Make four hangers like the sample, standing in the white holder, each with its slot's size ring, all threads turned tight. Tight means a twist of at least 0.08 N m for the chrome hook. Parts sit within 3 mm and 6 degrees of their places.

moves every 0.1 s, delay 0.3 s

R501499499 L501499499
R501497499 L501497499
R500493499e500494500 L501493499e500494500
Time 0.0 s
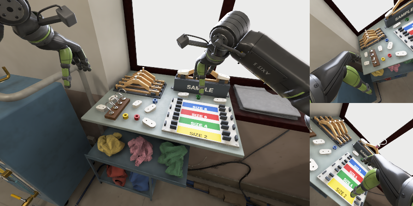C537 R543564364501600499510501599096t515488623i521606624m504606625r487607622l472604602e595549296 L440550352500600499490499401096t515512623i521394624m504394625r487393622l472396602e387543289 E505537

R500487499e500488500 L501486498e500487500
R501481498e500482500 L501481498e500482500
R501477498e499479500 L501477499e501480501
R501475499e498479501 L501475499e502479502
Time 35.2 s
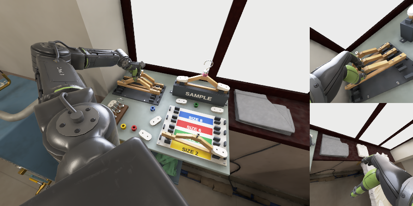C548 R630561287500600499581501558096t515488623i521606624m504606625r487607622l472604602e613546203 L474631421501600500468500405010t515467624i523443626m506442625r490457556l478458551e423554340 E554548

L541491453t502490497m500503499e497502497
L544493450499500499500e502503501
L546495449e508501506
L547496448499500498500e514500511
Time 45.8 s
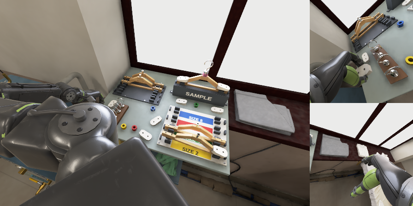C548 R631561287500600499581501558096t515488623i521606624m504606625r487607622l472604602e614546204 L428635372500600500467500406032t515476624i523432625m506428625r490459558l479460553e395544292 E554548

L560478500500498499500t500490498m500505498l500499499
L563486496500497499500t500491498r499499499
L564494490500497500500i499503499
Re500499500 L563500484500497500500r500499500e515518543
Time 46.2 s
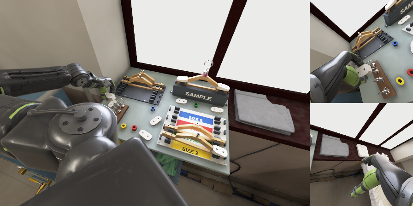C548 R631561287500600499581501558096t515488623i521606624m504606625r487607622l472604602e614546204 L451620373500600499469499405032t515477624i524432625m507428625r490458556l478459551e396546296 E554548

Re500500500 L561504478500497500500m499505499e521517548
L558508474501497500500
L556513471
L555516469500498499500t500492499
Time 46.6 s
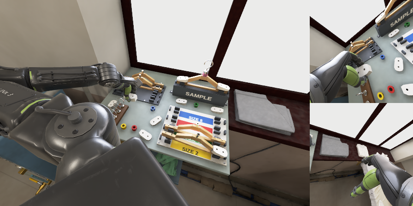C548 R631561287500600499581501558096t515488623i521606624m504606625r487607622l472604602e614546204 L479620366499600499474499404032t515477624i523431625m506428625r490457556l478458551e402554315 E554548

L551519466499497500500
L547521463499497500500
L540522460500498499500
L532522459500498500500e576511531
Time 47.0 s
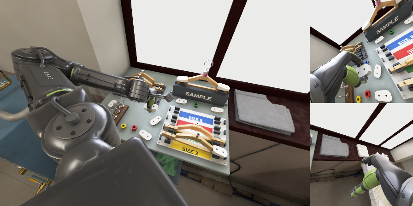C548 R630561287500600499581501558096t515488623i521606624m504606625r487607622l472604602e613546204 L502627353499600500477500403033t515477624i523431625m506428625r490457556l478458551e425555341 E554548

L520521462e563514519
L509518469500499500500e546516508
L503516479
L501512489
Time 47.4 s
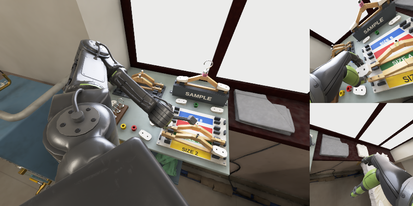C548 R630561287500600499581501558096t515488623i521606624m504606625r487607622l472604602e613546204 L516637336499600500480500402033t515477624i523431625m506428625r490457556l478458551e455560355 E554548

L500507495
hold
hold
L499497499
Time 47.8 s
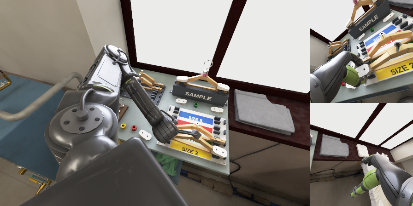C548 R630561287500600499581500558096t515488623i521606624m504606625r487607622l472604602e613545204 L517642331499600500481500402032t515477624i523431625m506429625r490457556l478458551e464564356 E554548

L500492501
L504489512498501498500i500503500m500504499
L508489524496501497500
L510495532495502497500
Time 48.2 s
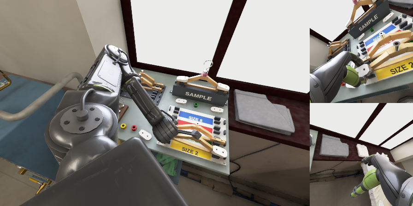C548 R630561287500600499581501558096t515488623i521606624m504606625r487607622l472604602e613545204 L517641331499600500481500402032t515477624i523431625m506429625r490457556l478458551e463563356 E554548

L510504533495502496500
L507509524497501497500
L504509511499501498500
L502505503
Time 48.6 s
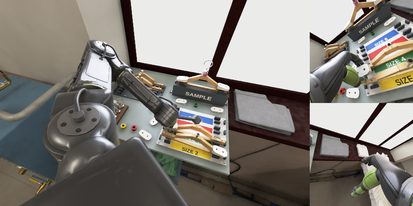C548 R630561287500600499581501558096t515488623i521606624m504606625r487607622l472604602e613545204 L522640343503600492478493403032t515477624i523431625m506429625r490457556l478458551e452559354 E554548

L500501500500500500500
hold
hold
L500503497501499499500e506499502
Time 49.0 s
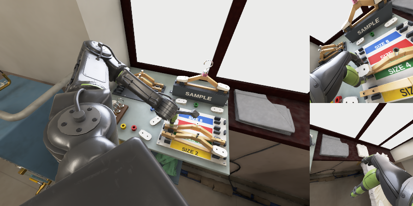C548 R630561287500600499581501558096t515488623i521606624m504606625r487607622l472604602e613545204 L523643346505599491477492403032t515477624i523431625m506428625r490457556l478458551e451559354 E554548

L500507497
L500507498501500499500t501493498i500503499
L499507498t501493499
L499507499
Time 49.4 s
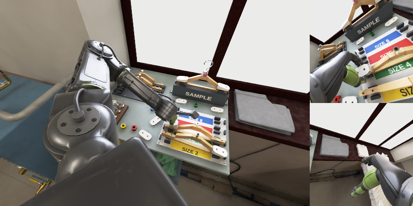C548 R630561287500600499581501558096t515488623i521606624m504606625r487607622l472604602e613545204 L523645346506599492478493403032t515477624i523431625m506428625r490457556l478458551e453559354 E554548

L499507499m500503499
L500505499
L500504498
hold
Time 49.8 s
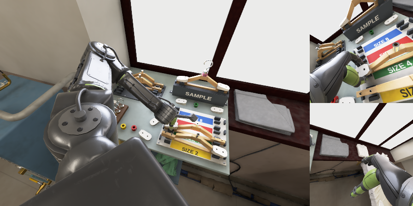C548 R630561287500600499581501558096t515488623i521606624m504606625r487607622l472604602e613545204 L522649346506599492478494403033t515477624i524431625m506429625r490457556l478458551e454561354 E554548

L500499499
hold
hold
Lt500497500i500501500m500502500
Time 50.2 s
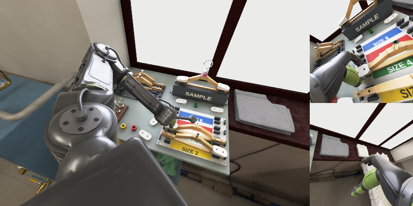C548 R630561287500600499581501558096t515488623i521606624m504606625r487607622l472604602e613545204 L523650346506599492478494403033t515477624i524431625m506428625r490457556l478458551e455561354 E554548

Lt500499500i500500501m500501500
Lt500502500i500498500m500498500
L500497499t500503500i500497500m500496500
L500486499
L500472497t500502500i500497500m500499500r500501502l500501501
L503459490501501501500r500503503l500502504
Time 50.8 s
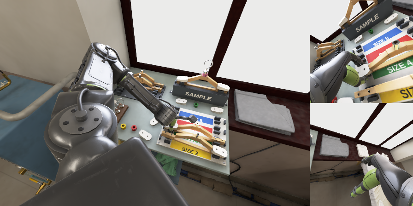C548 R630561287500600499581501558096t515488623i521606624m504606625r487607622l472604602e613545204 L523650346506599492478494403036t515479625i524430626m506427625r490457556l478458551e455561354 E554548

L508453482502503502500i500498500r500502506l500501503e505487502
L515462471503504503500r500500504l501501505e525489508
L520475463504505503500r500500503e546496509
L519492464504505503500r500500502l500500503e552502507
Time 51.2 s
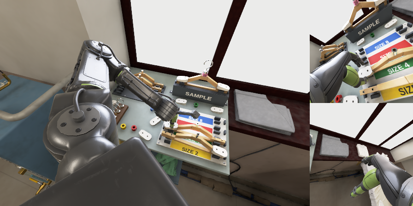C548 R630561287500600499581501558096t515488623i521606624m504606625r487607622l472604602e613545204 L524636344505600493477494403041t515481625i524426625m506425625r490459559l478460553e452557354 E554548

L515504471503504503500r500500502l500500502e547506503
L509509481502503502500r500500502
L504509490r500500502
L500506496l501500501
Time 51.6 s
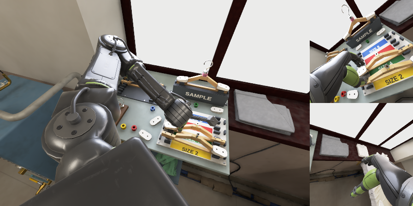C548 R630561287500600499581501558096t515488623i521606624m504606625r487607622l472604602e613545204 L531628330501600498470499405041t515481625i524425625m506425625r490459563l478460558e473557357 E554548

L499502499r500500501
hold
hold
L500505499t500494500i500505500m500505500
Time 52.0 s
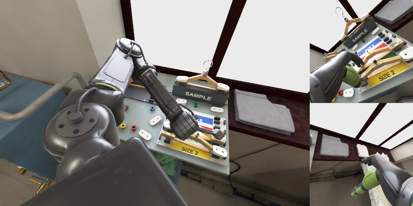C548 R630561287500600499581501558096t515488623i521606624m504606625r487607622l472604602e613545204 L533632326500600500468500405041t515481625i524425625m506425625r490459565l479461559e477559356 E554548

L499511499
L499515499t500495500i500505500m500505500
L500515499t500495500i500506500m500505500
L500512499t500495500i500505500m500505500
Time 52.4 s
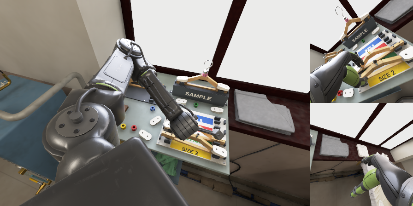C548 R630561287500600499581501558096t515488623i521606624m504606625r487607622l472604602e613545204 L533634326499600500468499405036t515478625i524428626m506428625r490459566l479461559e477560356 E554548

L499508499t500495500i500506500m500505500
Lt500495500i500506500m500505500
Lt500495500i500506500m500505500
L500499499t500495500i500506500m500505500
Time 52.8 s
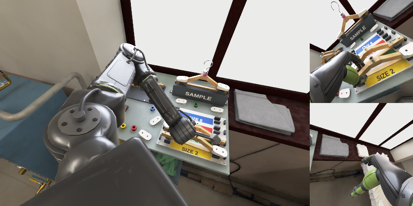C548 R630561287500600499581501558096t515488623i521606624m504606625r487607622l472604602e613545204 L533640326499600500468499405023t515472625i524435626m506434625r490459566l479461559e478564356 E554548

Lt500495500m500505500
Lt500493498i499504499m500503499
Lt502479492i498510496m500508496r500500498l500500498
Lt503471486i497514493m499512493r500500497
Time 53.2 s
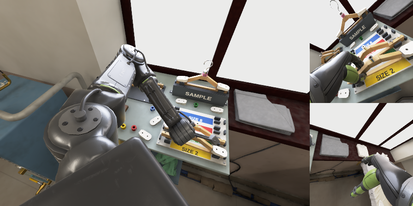C548 R630561287500600499581501558096t515488623i521606624m504606625r487607622l472604602e613545204 L533641326500600500468499405012t515467625i524441626m506440626r490459566l479461559e478564356 E554548

Lt503476490i498513495m499510495l501500497
Lt503478491i498512495r500500497
Lt503476490i497513495m500511495r500500497l501500498
Lt503477490i497513495l500500498
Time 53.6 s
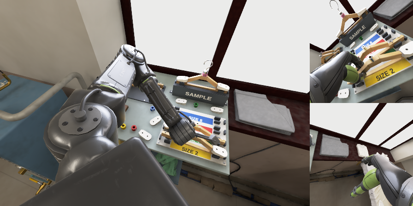C548 R630561287500600499581501558096t515488623i521606624m504606625r487607622l472604602e613545204 L533641326500600500468499405008t515465624i524442625m506441625r490459563l479461557e478564356 E554548

L500498497501499500500m500510495r500500497l500500498
L500497496502499500500t503478491l500500498
L500498495502499500500
L500499496502499500500t503477491r500499498l500499498
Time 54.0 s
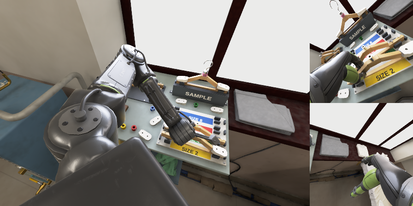C548 R630561287500600499581501558096t515488623i521606624m504606625r487607622l472604602e613545204 L533641326500600500468500405009t515465624i523442625m506441625r490460560l479460555e479564356 E554548

L500499497
hold
Lr500499499l500499499
hold
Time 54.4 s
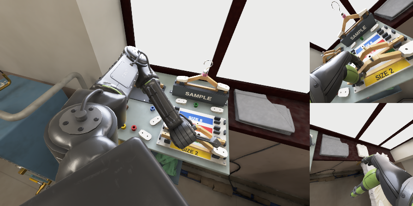C548 R630561287500600499581501558096t515488623i521606624m504606625r487607622l472604602e613545204 L533640325499600502470502405009t515465624i523442625m507441625r490459558l479460552e481565355 E554548

L500499499500500499500
L499501500r499499499
L498503500499500498500e498498500
L498504500499500497500e495499501
L498504500499500497500
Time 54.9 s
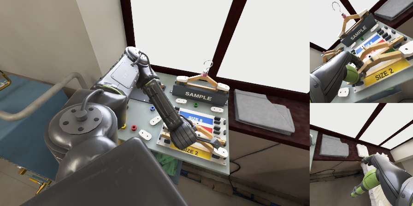C548 R630561287500600499581501558096t515488623i521606624m504606625r487607622l472604602e613545204 L533641325500600502470502405009t515465624i523442625m506441625r490458557l478459551e481566355 E554548

L497505499499500497500
L497505500499500496500
L497505500499500497500
L498504499499500498500
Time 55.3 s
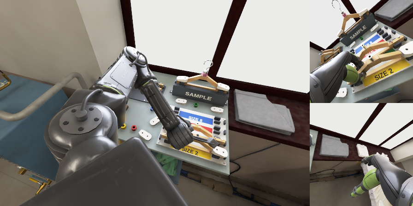C548 R630561287500600499581501558096t515488623i521606624m504606625r487607622l472604602e613545204 L532643325504600501470502405009t515465624i523442625m507441625r490457556l478459551e478566355 E554548

hold
L499499499500500499500
hold
hold
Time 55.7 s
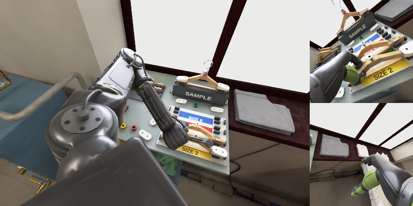C548 R630561287500600499581501558096t515488623i521606624m504606625r487607622l472604602e613545204 L532645325508600499470502405009t515465624i523442625m507441625r490457556l478459551e476567355 E554548

Lt502483494i498510497m499508497
Lt501494498i500503499m500503499
Lt500501500i500499500m500499500
Lt500503500i500497500m500497500
L500498499t500504500i500495500m500495500
L500494499t500517500i500483500m500483500r500500503l500501501
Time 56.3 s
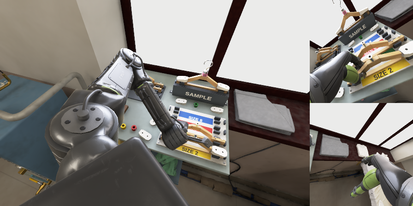C548 R630561287500600499581501558096t515488623i521606624m504606625r487607622l472604602e613545204 L531645325509600499470502405010t515466624i524441626m506440625r490457556l478459551e476567355 E554548

L500484499t500519500i500481500m500482500r500501504l501502505
L499474500t500514500i500487500m500487500r500502507l500501504
L498474501500504500500r500501504l500501503e489482502
L498479505500509500500r500499503l500500502
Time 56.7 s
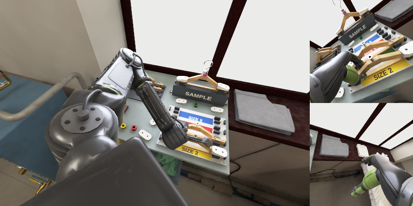C548 R630561287500600499581501558096t515488623i521606624m504606625r487607622l472604602e613545204 L531643325509600499470502405033t515477624i524429626m506429625r490458558l478459552e475566356 E554548

L496487513500518501500r500500502
L492495519500528501500r500500502l501500502
L485499519501534501500e424494482
L478501515501537501500r500500502l500500502
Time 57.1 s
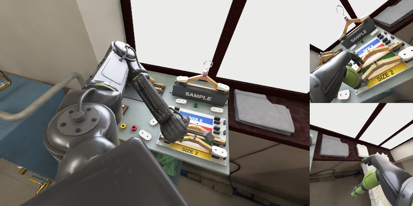C548 R630561287500600499581501558096t515488623i521606624m504606625r487607622l472604602e613546204 L531634327509600498461502408051t515486624i524421626m506420625r490459563l478460556e464559356 E554548

L478502512501535501500l500500502
L485502510501529500500r500501501
L490502510501524500500
L491502511501522501500
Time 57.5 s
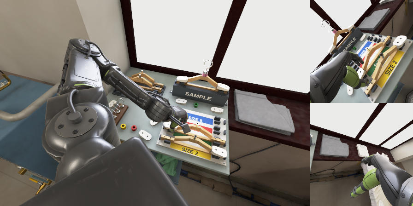C548 R630561287500600499581501558096t515488623i521606624m504606625r487607622l472604602e613546204 L524634335505600495420501439051t515487624i524421626m506420625r490459565l478461559e434556347 E554548

L490503510501522501500
L489503509501522500500
L489502509501521500500
L490503509501521500500
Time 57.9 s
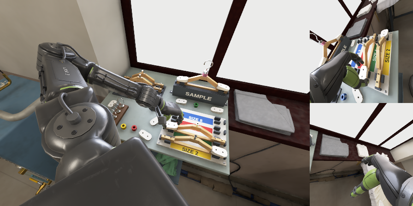C548 R630561287500600499581501558096t515488623i521606624m504606625r487607622l472604602e613546204 L520635340502600495404501472051t515487624i524421626m506420625r490460566l478461560e425555342 E554548

L491503509501521500500
L492503509501521500500
L490504510501524501500
L488506512501529500500
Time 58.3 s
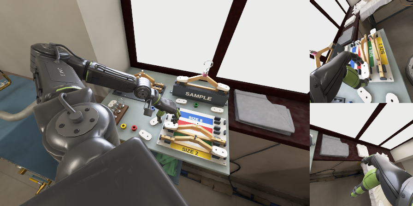C548 R630561287500600499581501558096t515488623i521606624m504606625r487607622l472604602e613546204 L515637345501600495400501504051t515487624i524421626m506420625r490460566l478461560e425555341 E554548

L487507513501532500500
L486508514501534500500
L484510517502538499500
L484513518502538499500
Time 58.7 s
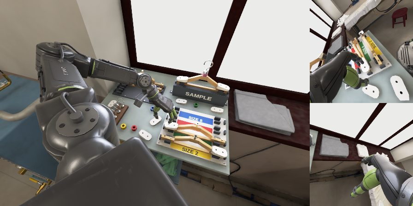C548 R630561287500600499581501558096t515488623i521606624m504606625r487607622l472604602e613546204 L510640351499600497409501541051t515486624i524421626m506420625r490460566l478461560e430555344 E554548

L486516514501531499500
L490517509501521499500
L495517503501511500500
L498512499
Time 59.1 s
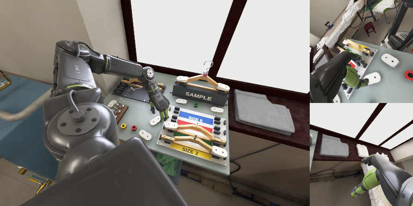C548 R630561287500600499581501558096t515488623i521606624m504606625r487607622l472604602e613546203 L504646359500600499443501582051t515486624i524421626m506420625r490460566l478461560e441558350 E554548

L499505499
L500500499
hold
hold
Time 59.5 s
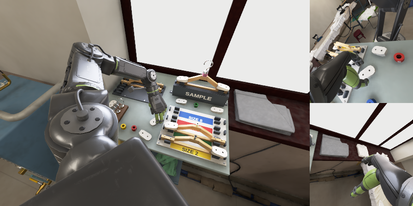C548 R630561287500600499581501558096t515488623i521606624m504606625r487607622l472604602e613546203 L502652360500600499456501590051t515486624i524421626m506420625r490460566l478461560e445560351 E554548

L500507498
L500516498
L500516499
L500511499
L500506499
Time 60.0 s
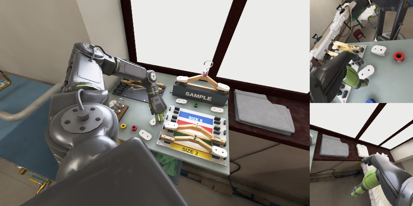C548 R630561287500600499581501558096t515488623i521606624m504606625r487607622l472604602e613546204 L502655360500600499455501590051t515486624i524421626m506420625r490460566l478461560e447561352 E554548

L500501498
hold
hold
L500499499t500494500i500506499m500506500
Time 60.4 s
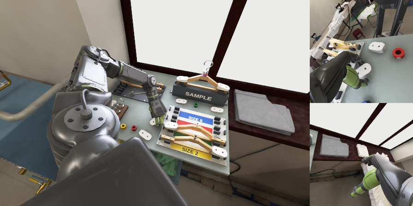C548 R630561287500600499581501558096t515488623i521606624m504606625r487607622l472604602e613546203 L502660360500600499455501589051t515486624i524421626m506420625r490460566l478461560e448563352 E554548

L500500500t500496500i500502500m500502500
Lt501482497i499509498m500508498r500500498l501500498
Lt500496500i500505500m500505500r501500500l501500500
Lt500498500r500500501
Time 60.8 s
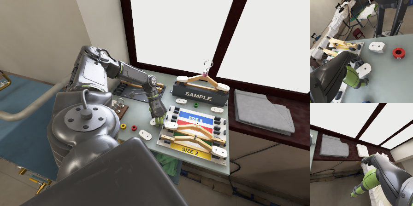C548 R630561287500600499581501558096t515488623i521606624m504606625r487607622l472604602e613546203 L502660360500600500455500589044t515483624i524424625m506424625r490460566l478461560e449563352 E554548

Lt500505501i500499500m500503501r500500501
L499499498t500497500i500502500m500502500
Lt502479495i499511498m499509497r500500498l500500498
Lt504463487i498519495m499516493r500500497
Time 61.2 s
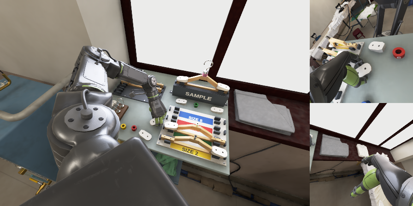C548 R630561287500600499581501558096t515488623i521606624m504606625r487607622l472604602e613546203 L502660360500600500455500589036t515479624i524427625m506429625r490460566l479461559e449563352 E554548

Lt505461484i498521494m499519492r500500497l501500497
L500496499t504466487i498519495m500517494r500500497
L500484499t502474492i498515496m500513496r500500497l501500498
L502468499500498500500t502480494i498512497m500510497r500500497l500500498
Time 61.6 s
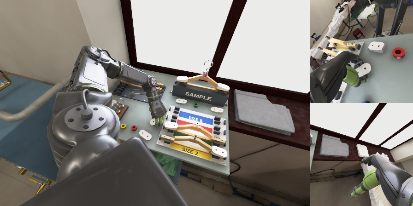C548 R630561287500600499581501558096t515488623i521606624m504606625r487607622l472604602e613546203 L502660360500600499455501589030t515475624i524429625m506431624r490460563l479461557e449563352 E554548

L508453498500494500500t501483496i499510498m499508498r500500497l500500498
L515443496500488500500t501486497i499509499m499507498r500500497l500500498
L527443494500479500500t501487497i499508499r500499497l500499498
L538449492500471500500t501488497i499507498m500506498l500499498
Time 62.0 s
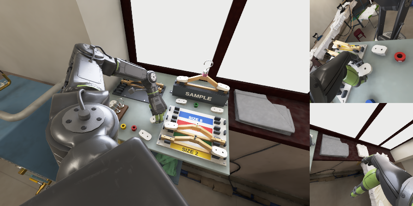C548 R630561287500600499581501558096t515488623i521606624m504606625r487607622l472604602e613546203 L504648360500600499452501588031t515476624i524429625m506431625r490460560l479461555e442559350 E554548

L542463490500467500500t501489497m500505498
L543475489500465500500t501490498i500506499r499499499l500499499
L541483488499466500500i500505499m500504499l500499499
L536490487499470500500t501490498r500499499
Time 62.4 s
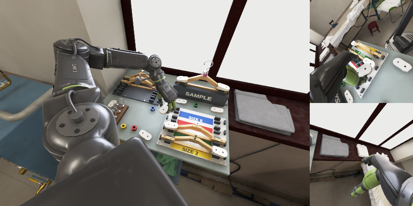C548 R630561287500600499581501558096t515488623i521606624m504606625r487607622l472604602e613546204 L519627357500600500421500562032t514477624i523429625m506431625r490459557l479460552e436555348 E554548

L531495487500473500500r500498499e513497507
L530497487500474499500e516496508
L530497487500474499500e521497510
L528500486500474500500t502491498m500504499
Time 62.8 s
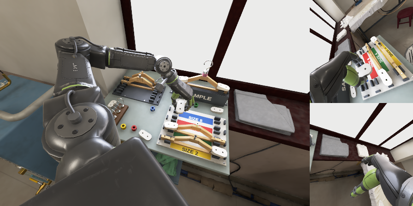C548 R630561287500600499581501558096t515488623i521606624m504606625r487607622l472604602e613546204 L535622352499600499402499520032t514477624i524429625m506431625r490458556l478459551e440554350 E554548

Re500500500 L527501486500475500500e528506509
L528502486500475499500e531511509
L529505484500473499500e538518508
L536508479501467500500e555531506
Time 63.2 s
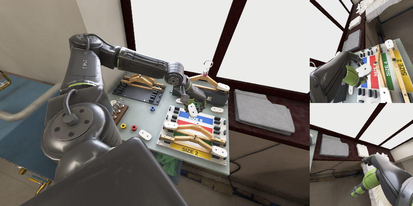C548 R630561287500600499581501558096t515488623i521606624m504606625r487607622l472604602e613546204 L547623347499600499401499483032t515477624i524429625m506431625r490457556l478459551e450555354 E554548

L544512473501460500500e576538500
L546519469500457499500e587536490
L542524469501459499500e585532479
L531526474501468500500
